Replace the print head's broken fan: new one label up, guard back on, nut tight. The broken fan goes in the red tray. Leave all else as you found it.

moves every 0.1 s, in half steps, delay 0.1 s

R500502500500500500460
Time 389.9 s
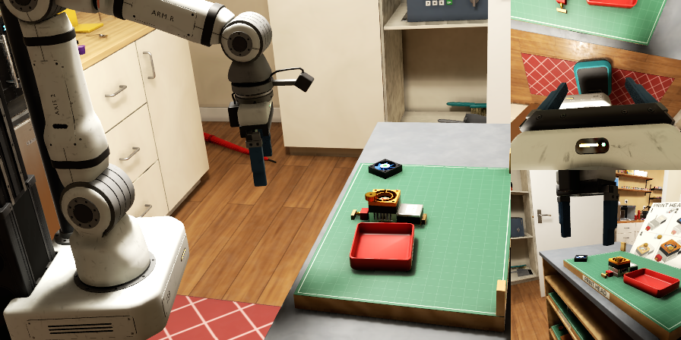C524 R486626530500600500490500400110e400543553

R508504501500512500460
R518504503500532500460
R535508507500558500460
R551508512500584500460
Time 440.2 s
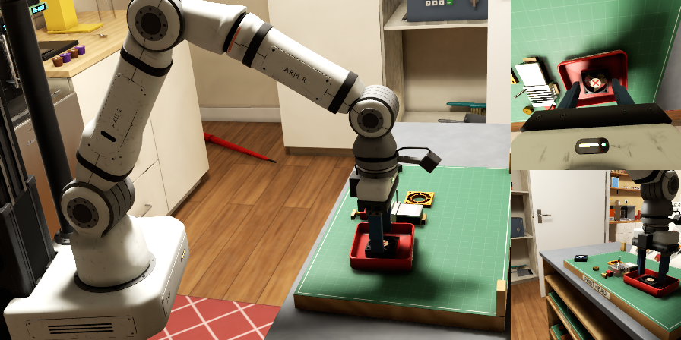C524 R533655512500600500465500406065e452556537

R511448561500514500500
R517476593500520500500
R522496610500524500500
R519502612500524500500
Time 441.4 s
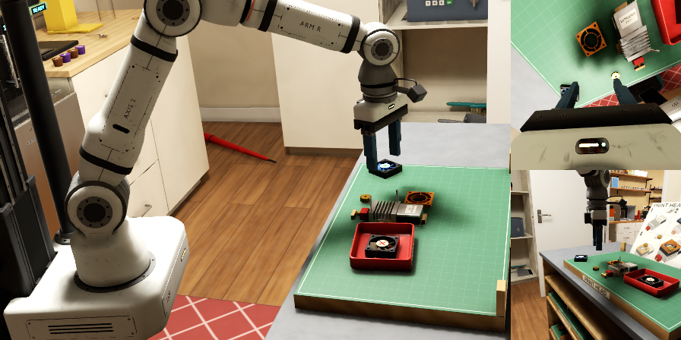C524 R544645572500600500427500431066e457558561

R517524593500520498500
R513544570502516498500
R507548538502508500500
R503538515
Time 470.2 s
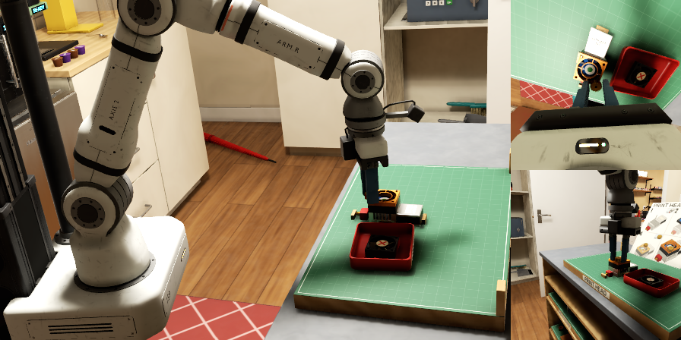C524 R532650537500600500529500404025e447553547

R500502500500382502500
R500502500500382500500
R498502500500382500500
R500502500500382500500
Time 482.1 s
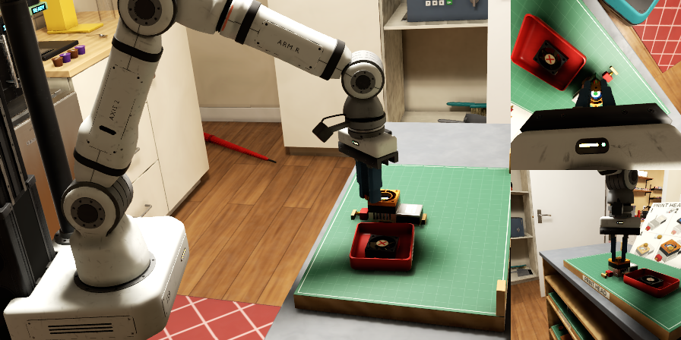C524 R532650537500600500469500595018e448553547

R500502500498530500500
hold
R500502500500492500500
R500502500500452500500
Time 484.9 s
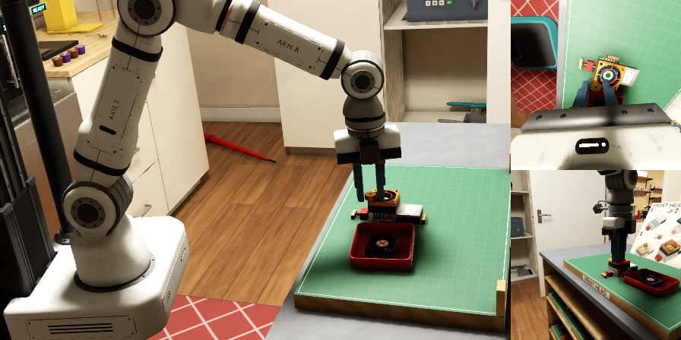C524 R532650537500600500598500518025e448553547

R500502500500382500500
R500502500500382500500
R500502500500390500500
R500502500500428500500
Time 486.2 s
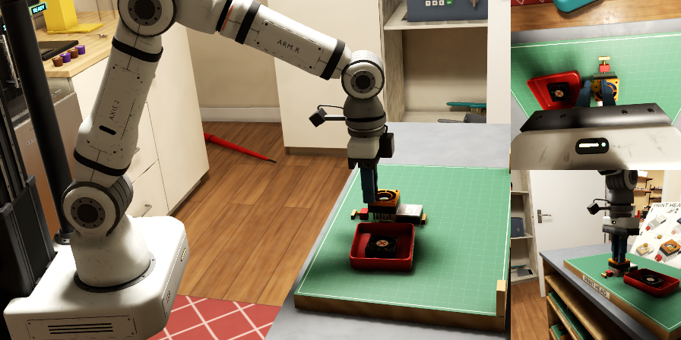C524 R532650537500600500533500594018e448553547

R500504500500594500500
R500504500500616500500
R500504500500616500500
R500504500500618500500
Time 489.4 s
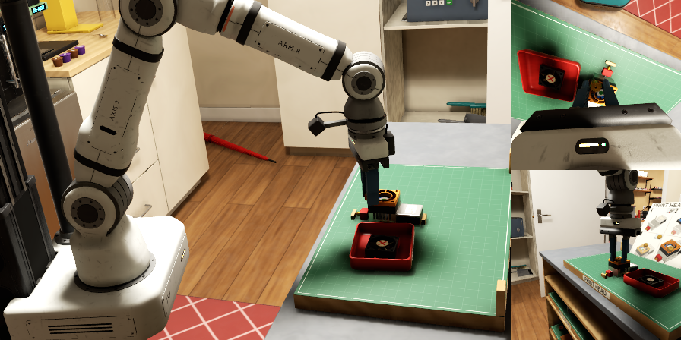C524 R532650537500600500489500599025e448553547

R498502500500410500500
R500502500500388500500
R500502500500382500500
R500502502500382500500
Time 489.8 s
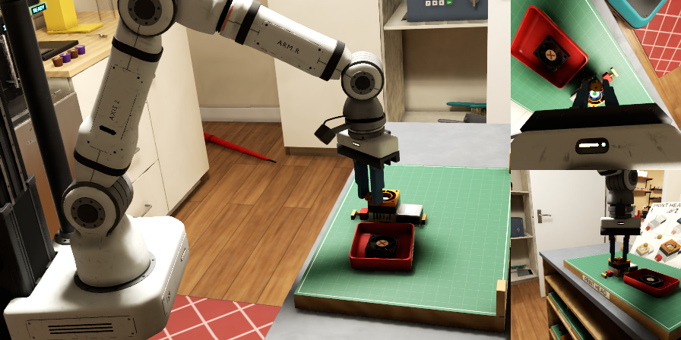C524 R532650537500600500427500568025e448553547

R500502500500382502500
R500502500500382502500
R500502500500382500500
R500502500500382500500
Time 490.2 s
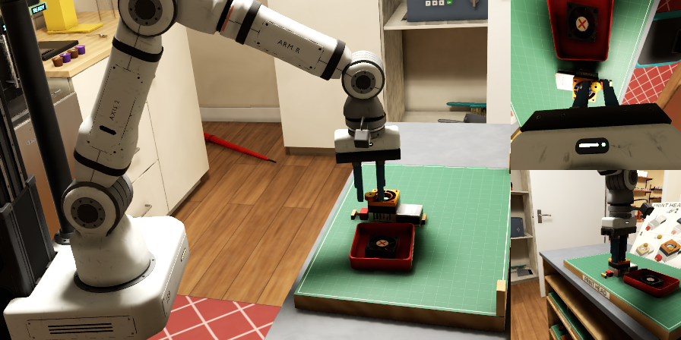C524 R532650537500600500400500491025e448553547

R498502500500382500500
R500502500500382500500
R500502500500382502500
R500502500500382502500
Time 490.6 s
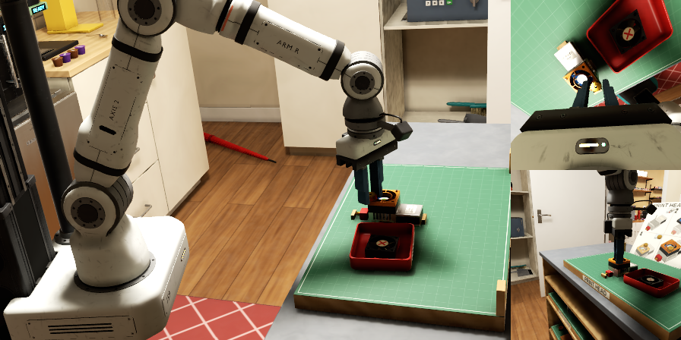C524 R532650537500600500440500420025e448553547

R500502500500382500500
R498502500500382500500
R498502500500384500500
R500502500500382500500
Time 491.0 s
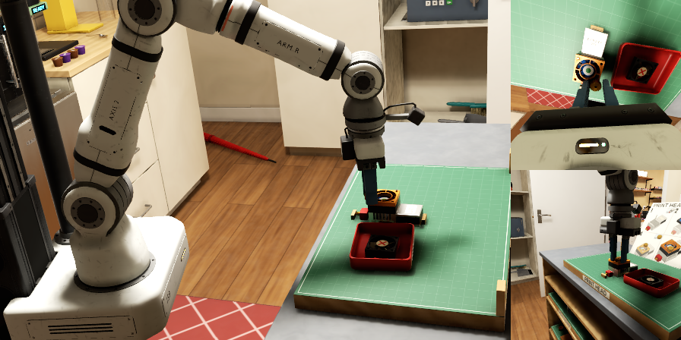C524 R532650537500600500518500402025e448553547

R500502500500382500500
R500502500498382500500
R500502500498390500500
R500502500500428500500
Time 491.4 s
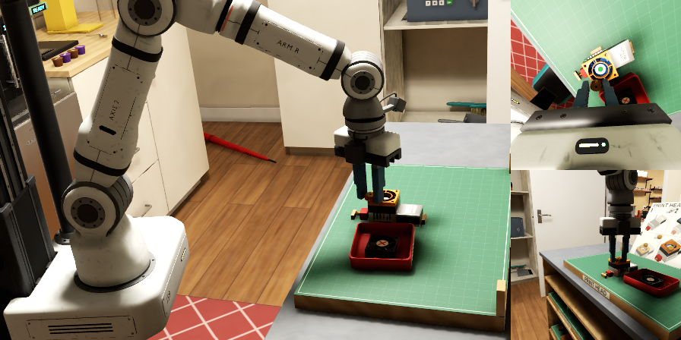C524 R532650537500600500584500446025e448553547

hold
R500502500500496500500
R500502500500500500475
hold
hold
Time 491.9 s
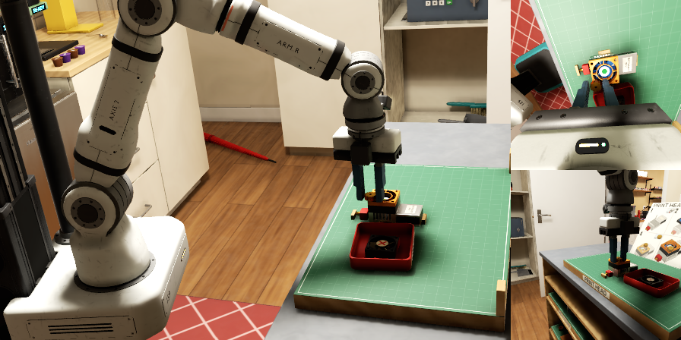C524 R532650537500600500591500458025e448553547

hold
hold
hold
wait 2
R500502500500544500500
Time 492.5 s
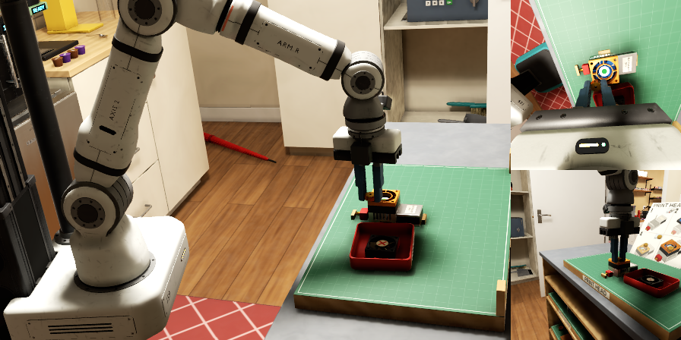C524 R532650537500600500590500457018e448553547

R500502500500588500500
R500502500500610500500
R500502500500612500500
R500502500500612500500
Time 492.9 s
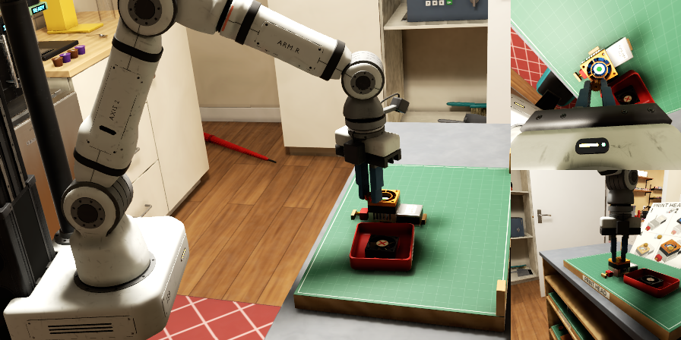C524 R532650537500600500552500414018e448553547

R500502500500612500500
R500502500500612500500
R500502500500612500500
R500502500500612500500
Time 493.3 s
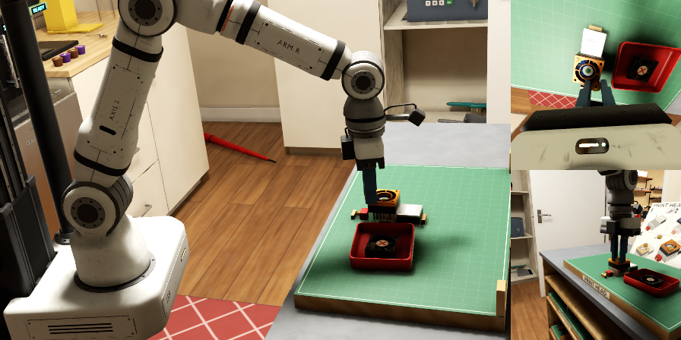C524 R532650537500600500475500403018e448553547

R500502500500612500500
R500502500500612498500
R500502500500612498500
R500502500500612500500
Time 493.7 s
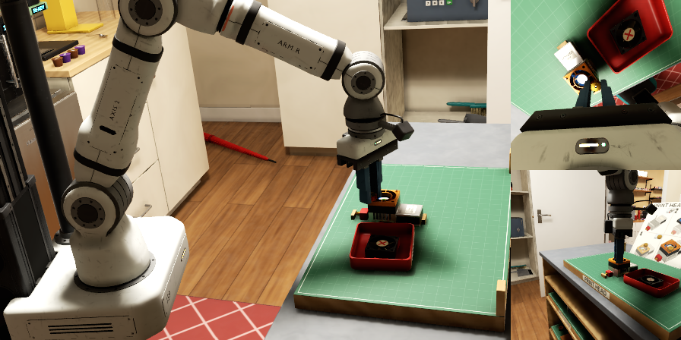C524 R532650537500600500414500450018e448553547

R500502500500612500500
R498502500500612500500
R498502498500612500500
R498502498500614500500
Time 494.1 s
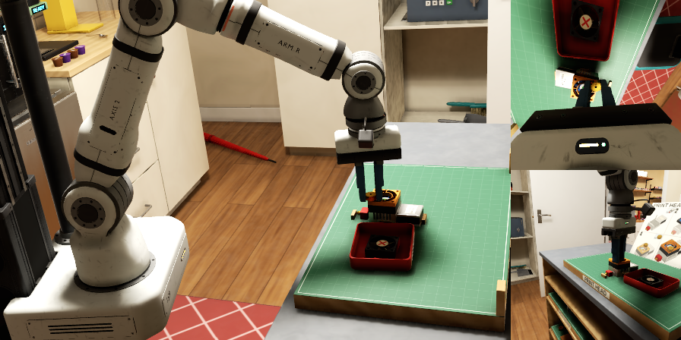C524 R532650537500600500403500525018e448553547

R498502500500606500500
R500502500498570500500
hold
hold
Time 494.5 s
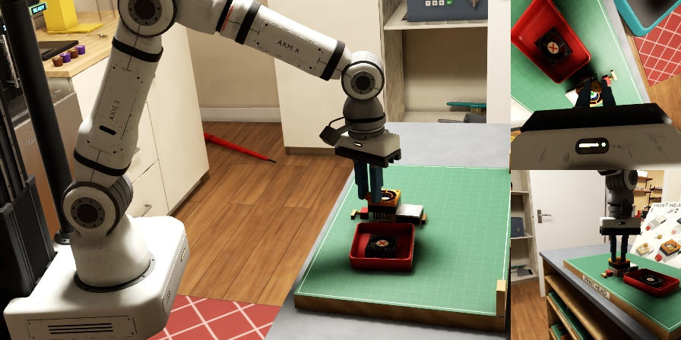C524 R532650537500600500434500575018e448553547

R502502500500502498500
hold
hold
R502502500500500500522
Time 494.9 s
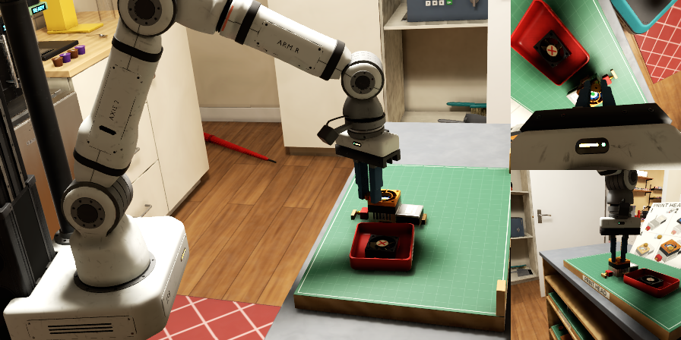C524 R532650537500600500435500576018e448553547

hold
hold
hold
R498502500
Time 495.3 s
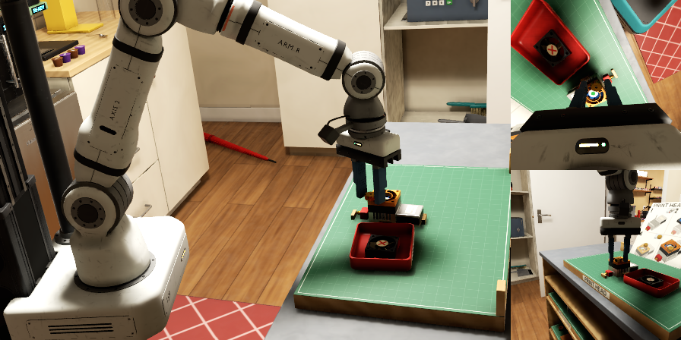C524 R532650537500600500435500576040e448553547

hold
R500500500
R500490500
R500474500500500500540
R498452500
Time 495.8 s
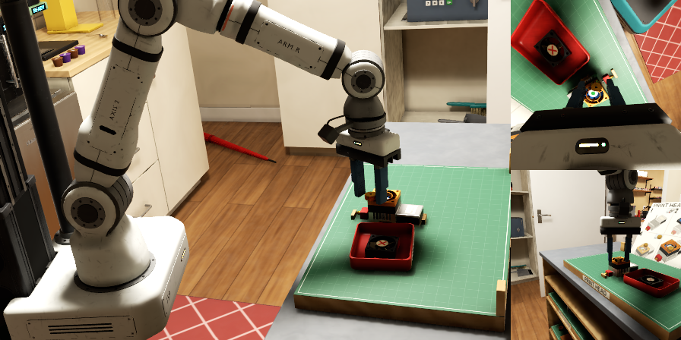C524 R532648537500600500435500576040e447553547

R498436500
R500428500
R500432500
R500448500
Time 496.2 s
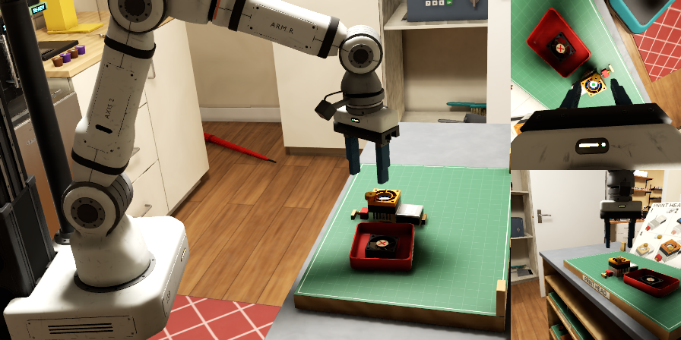C524 R532635537500600500435500576064e443551547

R498468500
R500486500
hold
hold
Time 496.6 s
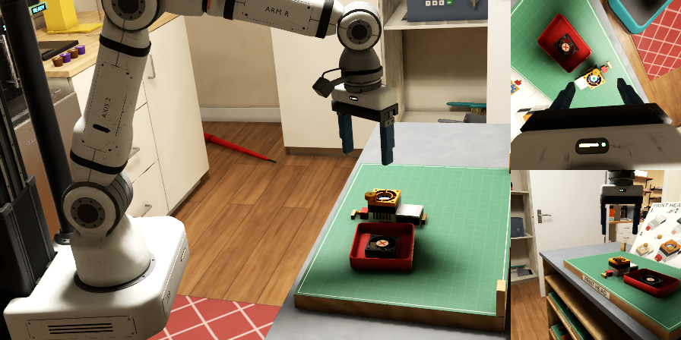C524 R532629537500600500435500576080e442550548

hold
hold
hold
hold
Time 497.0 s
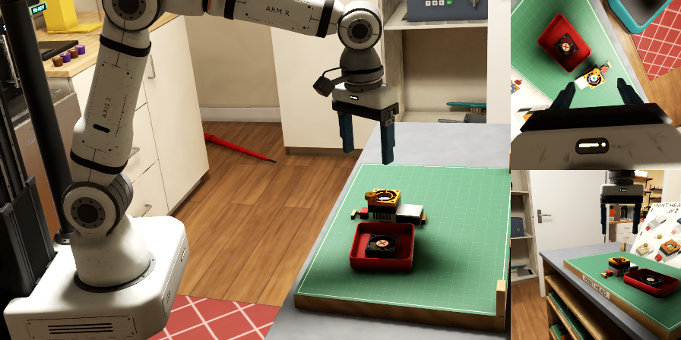C524 R532629537500600500435500576080e442550548

hold
hold
hold
hold
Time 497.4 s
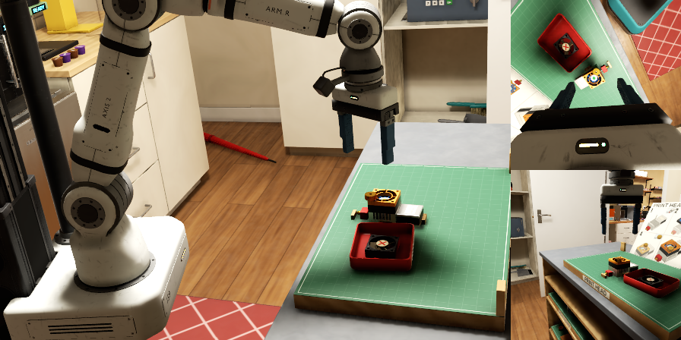C524 R532629537500600500435500576080e442550548

done
